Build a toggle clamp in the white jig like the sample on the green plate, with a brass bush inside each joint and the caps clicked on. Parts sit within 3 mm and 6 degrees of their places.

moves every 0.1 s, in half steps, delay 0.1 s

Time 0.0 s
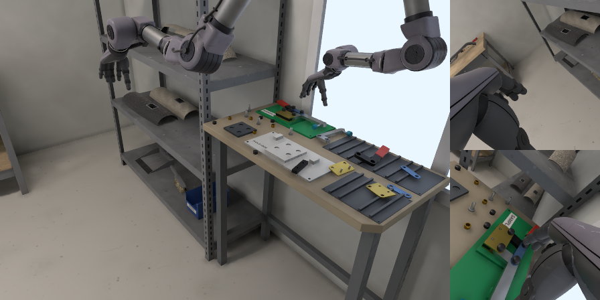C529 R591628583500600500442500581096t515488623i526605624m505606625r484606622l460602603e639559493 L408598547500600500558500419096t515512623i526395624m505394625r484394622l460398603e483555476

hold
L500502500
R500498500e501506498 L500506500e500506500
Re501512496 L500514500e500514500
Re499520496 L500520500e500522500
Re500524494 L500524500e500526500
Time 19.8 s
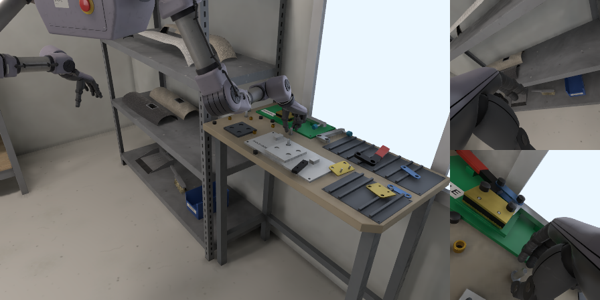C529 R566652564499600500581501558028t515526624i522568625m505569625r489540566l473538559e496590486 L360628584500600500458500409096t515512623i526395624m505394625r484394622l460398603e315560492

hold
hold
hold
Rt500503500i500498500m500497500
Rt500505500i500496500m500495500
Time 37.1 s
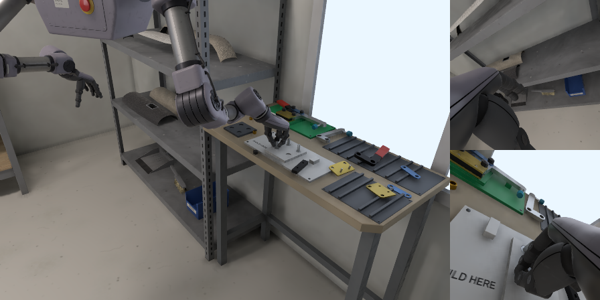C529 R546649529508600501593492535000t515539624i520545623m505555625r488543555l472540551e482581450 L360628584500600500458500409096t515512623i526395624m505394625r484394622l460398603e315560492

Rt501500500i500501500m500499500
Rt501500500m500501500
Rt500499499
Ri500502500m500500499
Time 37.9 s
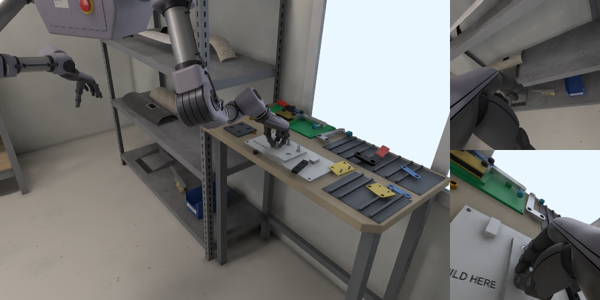C529 R546650529508600501593493535008t515534624i521551623m505561625r488542556l472540551e482581450 L360628584500600500458500409096t515512623i526395624m505394625r484394622l460398603e315560492

Ri501514502m500505500r500498506l501498506
Ri501506502r500499505
Rr500500504l500500503
R500486500
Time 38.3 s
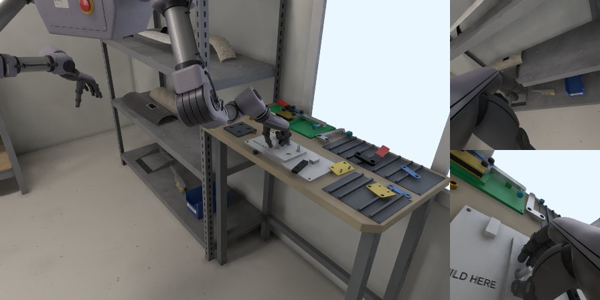C529 R546650529508600501593493535027t515526624i522568625m505568625r489540564l473538558e482581450 L360628584500600500458500409096t515512623i526395624m505394625r484394622l460398603e315560492

R499466501t500500501
R499456516500496500500r500500501
R496464538500492500500
R491476567503486500500
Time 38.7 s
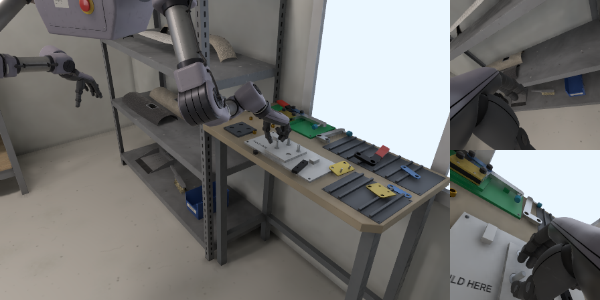C529 R546644530508600501593492536027t515526625i522567626m505568625r489540566l473538559e484579448 L360628584500600500458500409096t515512623i526395624m505394625r484394622l460398603e315560492

R486484592504478501500
R483490612506472503500
R482496622507468504500
R483498623507466504500
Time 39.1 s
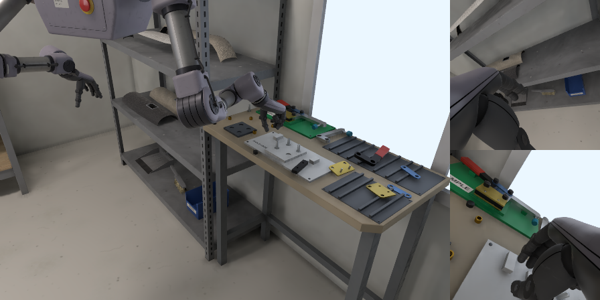C529 R543640548506600505587492549027t515526625i522567626m505568625r489540566l473538559e481588461 L360628584500600500458500409096t515512623i526395624m505394625r484394622l460398603e315560491

R482500625507464504500
R482498628506462506500
R482498628506460506500
R483498623506462506500
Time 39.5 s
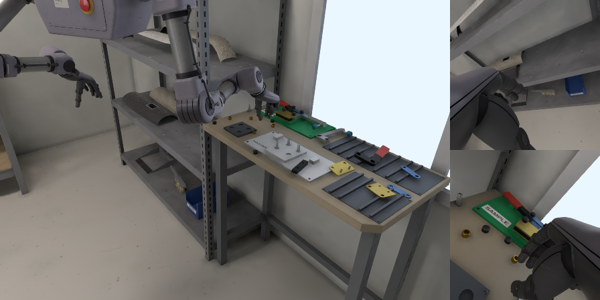C529 R538640578500599510569493572027t515526625i522567626m505568625r489540566l473538559e478596489 L360628584500600500458500409096t515512623i526395624m505394625r484394622l460398603e315560491

R482500625506464506500
R483500618504470504500
R484498611504474504500
R488498586503482503500
